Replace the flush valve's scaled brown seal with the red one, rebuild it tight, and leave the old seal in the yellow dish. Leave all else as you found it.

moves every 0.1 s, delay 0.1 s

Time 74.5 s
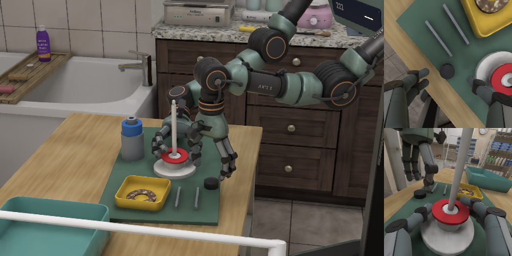C525 R490676590496522402402481500057t500463646i512530646m488544647e559631678 L510673567500600500430501571072t500545645i512457647m488455647e586628586

Rt500506499i500498500m500494500
Rt500506499m500495500
R502496501t500506499i500497500
Rt500506499
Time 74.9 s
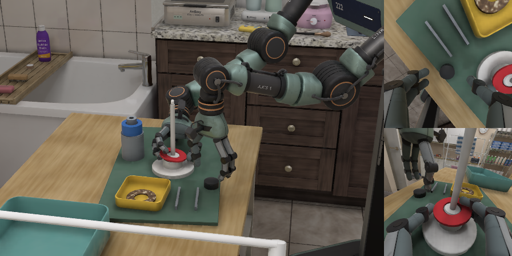C525 R489676590495522403402481500051t500466645i512529646m488540647e558631678 L510673567500600500430501571072t500545645i512457647m488455647e586628586

R502496501m500494499
Ri500498499
hold
hold
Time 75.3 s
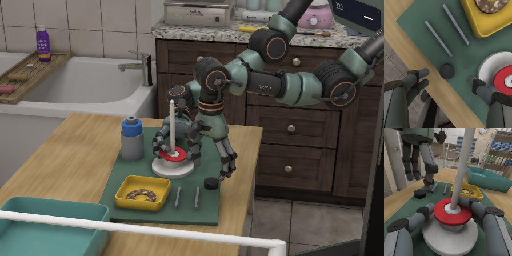C525 R489676590495522403402481500049t500467645i512526646m488539646e559631678 L510673567500600500430501571072t500545645i512457647m488455647e586628586

Rt500503500m500497500
Rt500499500i500501501m500500501
Rt500498500i500503501m500502500
Rt500497500i500504501m500503500
Rt500496500i500505500m500504500
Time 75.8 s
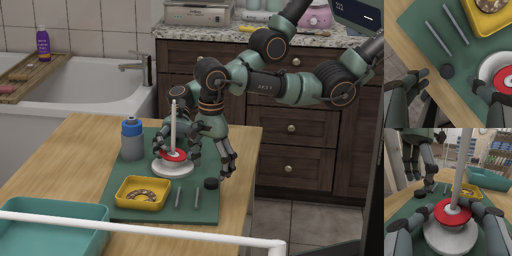C525 R489676590495522403402481500052t500465645i512527646m488541647e559631678 L510673567500600500430501571072t500545645i512457647m488455647e586628586

Rt500492500i500513500m500508500
Rt500487500i500518500m500515499
Ri500516500m500516499
Rm500513499
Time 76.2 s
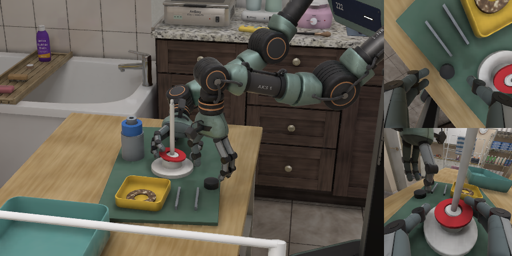C525 R489675590495522403402481500074t500455646i512541647m488551647e559631678 L510673567500600500430501571072t500545645i512457647m488455647e586628586

Rm500501500
Rm500494500
Rm500490500
Rm500492500
